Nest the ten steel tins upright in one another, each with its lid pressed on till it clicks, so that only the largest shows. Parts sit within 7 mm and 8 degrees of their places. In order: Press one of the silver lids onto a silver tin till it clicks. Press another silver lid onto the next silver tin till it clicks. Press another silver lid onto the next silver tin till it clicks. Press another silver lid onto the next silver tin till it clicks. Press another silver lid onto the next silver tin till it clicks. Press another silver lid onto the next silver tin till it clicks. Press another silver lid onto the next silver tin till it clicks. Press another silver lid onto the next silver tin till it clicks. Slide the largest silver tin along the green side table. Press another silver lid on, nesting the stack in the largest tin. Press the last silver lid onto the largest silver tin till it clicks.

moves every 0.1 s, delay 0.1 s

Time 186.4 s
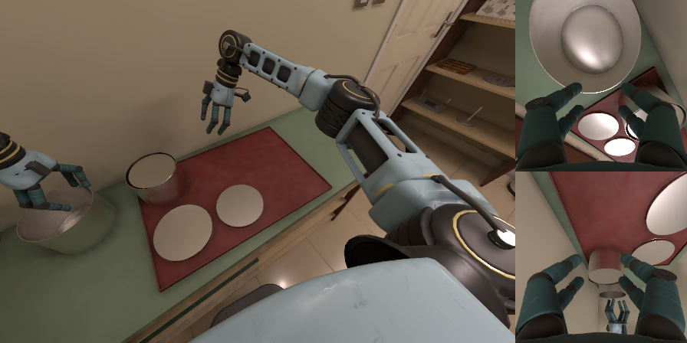C551 R465590367457589482541501409051t519466631i519534631m481534631r481466631e546552327 L379600305504600500515499599051t519534631i519466631m481466631r481534631e382545227

L490512488
L496510494
L499506497500501501500
hold
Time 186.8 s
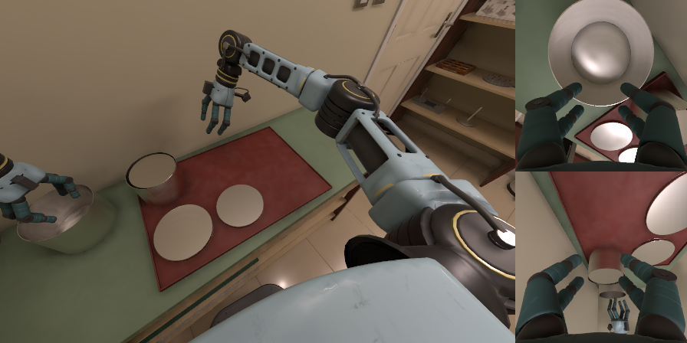C551 R465590367457589482541501409051t519466631i519534631m481534631r481466631e546552327 L375603301500600500521500598051t519534631i519466631m481466631r481534631e382546224

hold
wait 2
L501499500
L501500500
L501509501
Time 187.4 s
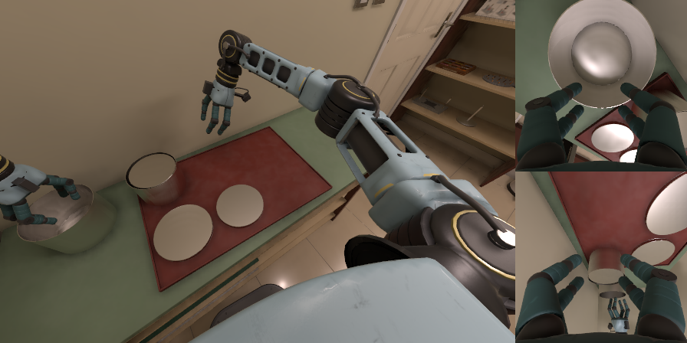C551 R465590367457589482541501409051t519466631i519534631m481534631r481466631e546552327 L375603301500600500521500598051t519534631i519466631m481466631r481534631e381546224

L500519501
L500526501
L500527501
L500522500
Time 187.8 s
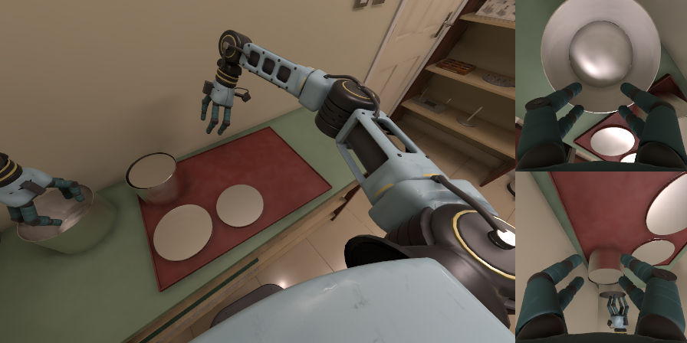C551 R465590367457589482541502409051t519466631i519534631m481534631r481466631e546552327 L375609302500600500521500598051t519534631i519466631m481466631r481534631e382549225

L501516499
L505509498
L510504498
L516501496
